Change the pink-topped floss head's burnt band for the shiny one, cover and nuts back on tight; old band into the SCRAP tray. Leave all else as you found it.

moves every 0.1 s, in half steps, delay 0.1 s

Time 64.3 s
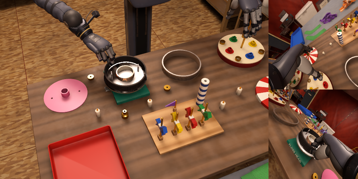C549 R472688452528593478573464442000t515541623i523555625m506555625r490541558l479541553e386651533 L591647452500600500464500593096t515512623i521394624m504394625r487393622l472396602e629633532

R498440484500506500500t508544469m498475483r499501499l500501499
R498442466500512500500
R495458438499522497500
R491478413498530499500r500502499
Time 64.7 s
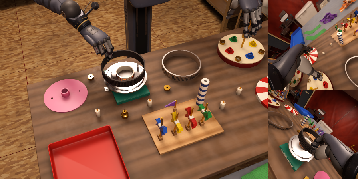C549 R471676446526594476569465437000t515541623i523555625m506555625r490542556l478542551e386650530 L591647452500600500464500593096t515512623i521394624m504394625r487393622l472396602e629633532

R490494397500536500500
R490500390500538500500
R490506390498538499500
R490508390498540499500
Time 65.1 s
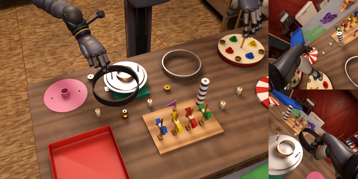C549 R468675424519594471551465421000t515541623i523555625m506555625r490543556l478542551e391645517 L591647452500600500464500593096t515512623i521394624m504394625r487393622l472396602e629633532

R490512392497540501500e543474429
R490514392497538501500e551472426
R488518391497538501500
R489522389497538501500
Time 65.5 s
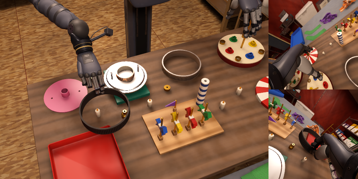C549 R466678401511594467527465410000t515541623i523555625m506555625r490543556l478542551e399639502 L591647452500600500464500593096t515512623i521394624m504394625r487393622l472396602e629633532

R490526392497538501500
R491528395497538501500
R490530397497538501500e589498430
R490530406499534502500e592502436
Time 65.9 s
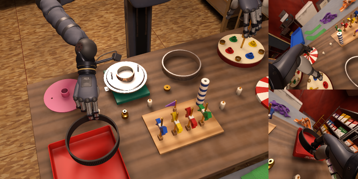C549 R463684378501594465501465406000t515541623i523555625m506555625r490543556l478542551e414638486 L591647452500600500464500593096t515512623i521394624m504394625r487393622l472396602e629633532

R493524429499524502500
R496516456497516501500
R496506479497510501500
hold
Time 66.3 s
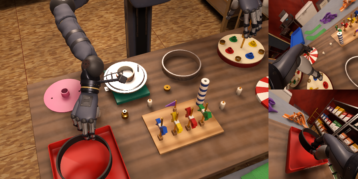C549 R462688364495594465486465407000t515541623i523555625m506555625r490543556l478542551e430639476 L591647452500600500464500593096t515512623i521394624m504394625r487393622l472396602e629633532

hold
Rt507543470m498475482
R500500500497500501500
R500504500
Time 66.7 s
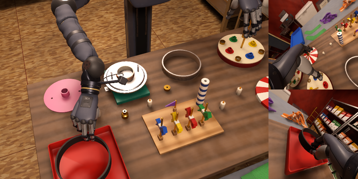C549 R461688364494594465485465408000t515541623i523555625m506555625r490543556l478542551e431639475 L591647452500600500464500593096t515512623i521394624m504394625r487393622l472396602e629633532

R503510499495500502500
R503524497
R505538498497500503500
R502546501
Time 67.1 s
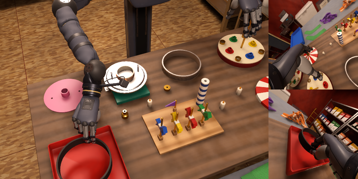C549 R462692363493593463486462408000t515541623i523555625m506555625r490543556l478542551e432641475 L591647452500600500464500593096t515512623i521394624m504394625r487393622l472396602e629633532

R500546500497500501500
R500536500
R500524500500500500500t505535480i496480490m498480487
Rt501513495i499493497m499493496
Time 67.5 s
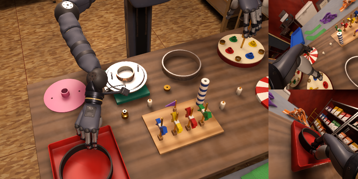C549 R462701363493592462486461409000t515541623i523555625m506555625r490543556l478542551e433646474 L591647452500600500464500593096t515512623i521394624m504394625r487393622l472396602e629633532

Rt500499500i500501500m500501500
Rt500498500i499502500m500502500
R499502502t500497500i499503500m500502500
Rt500497500i499504500m500503500
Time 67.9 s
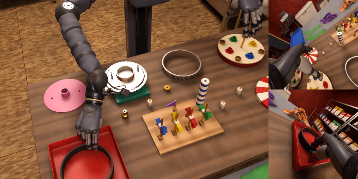C549 R462702363493592462486462409004t515538624i523558625m506557626r490543556l478542551e433646474 L591647452500600500464500593096t515512623i521394624m504394625r487393622l472396602e629633532

Rt500493500i500506500m500505499r500498504l501498502
Ri501503500l500499502
Rt500496501r500498507l500498505
Rr500500504
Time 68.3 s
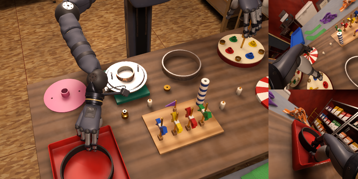C549 R462702363493592462486462409015t515532624i523563625m506562625r490541559l478541553e433646474 L591647452500600500464500593096t515512623i521394624m504394625r487393622l472396602e629633532

Rr500500504
Rr500500502l501500502
Rm500500501r500500502
Rr500500502l501500502
Rl500500502
R500498500t500497500i500502500m500502500r500499501
R500490500
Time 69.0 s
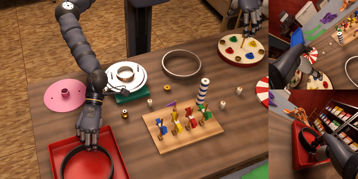C549 R462702363493592462486462409016t515531625i524562625m506563626r490541565l479539559e433646474 L591647452500600500464500593096t515512623i521394624m504394625r487393622l472396602e629633532

R500478500t500498500i500502500
R502462501
R506450507e491472505
R514450522e482466510
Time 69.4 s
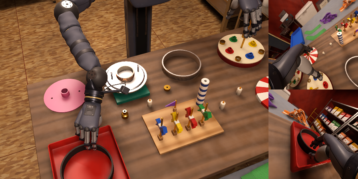C549 R462698363493592462486462409021t515529625i524564625m506565626r490540566l478539559e432645474 L591647452500600500464500593096t515512623i521394624m504394625r487393622l472396602e629633532

R528458541500498500500
R542474563
R553482577500496500500
R561488584501496498500
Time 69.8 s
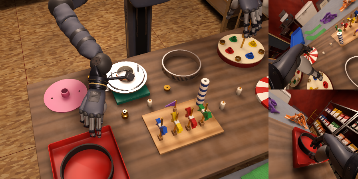C549 R468689372493592462487461409021t515529625i524565625m506565626r490540566l478539559e427639477 L591647452500600500464500593096t515512623i521394624m504394625r487393622l472396602e629633532

R562490587503496499500
R562494587502496501500e487488509
R562494587502496501500e493486506
R562494587503496499500e503494499
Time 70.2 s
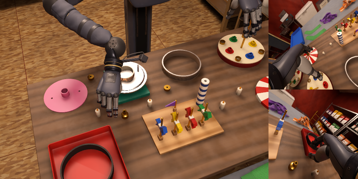C549 R481687390495592462490461408021t515529625i524565625m506565626r490540566l478539559e422638480 L591647452500600500464500593096t515512623i521394624m504394625r487393622l472396602e629633532

R562494587503496499500e509494495
R563500590e515494491
R563500588502496501500e523492488
R563500588502496501500e529494485
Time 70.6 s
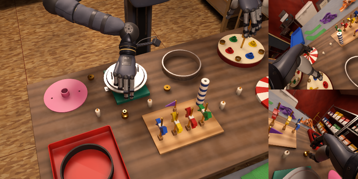C549 R494686408496593462492462408021t515529625i524565625m506565626r490540566l478539559e424636479 L591647452500600500464500593096t515512623i521394624m504394625r487393622l472396602e629633532

R562500587503496499500e534494483
R562502587503496499500e542492480
R562504587502496501500
R562504587500496500500
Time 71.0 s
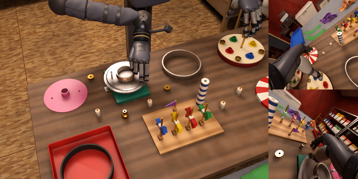C549 R507686427497593463494463407021t515529625i524565625m506565626r490540566l478539559e431635476 L591647452500600500464500593096t515512623i521394624m504394625r487393622l472396602e629633532

R562506587502496501500
R562508587502496501500e577500476
R562508587503496499500e584500479
R562508587501496498500e593500483
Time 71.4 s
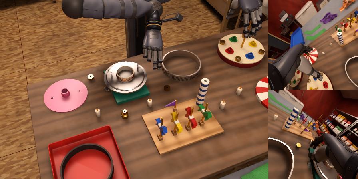C549 R521687446498593463497463407021t515529625i524565625m506565626r490540566l478539559e445635470 L591647452500600500464500593096t515512623i521394624m504394625r487393622l472396602e629633532

R562510587502496501500e603480490
R562512585502496501500e616458500
R561510584500496500500e623446514
R559510584500496500500e623444525
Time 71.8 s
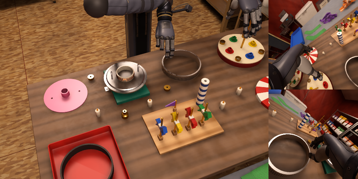C549 R534689464500593464500464407021t515529625i524565625m506565626r490540566l478539559e467631468 L591647452500600500464500593096t515512623i521394624m504394625r487393622l472396602e629633532

R553512577e616448535
R540510558502498501500e583470529
R525506538e549494518
R511502518
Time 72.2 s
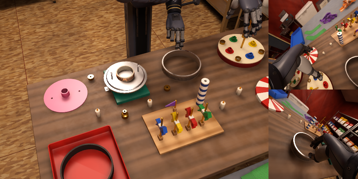C549 R546691480500593463502463407021t515529625i524565625m506565626r490540566l478539559e491621474 L591647452500600500464500593096t515512623i521394624m504394625r487393622l472396602e629633532

hold
hold
hold
R500506500
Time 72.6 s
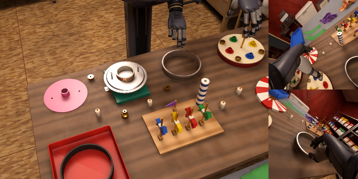C549 R547692482500593464502464407021t515529625i524565625m506565626r490540566l478539559e493622475 L591647452500600500464500593096t515512623i521394624m504394625r487393622l472396602e629633532

R501514498
R501524498
R500530500
R500534500
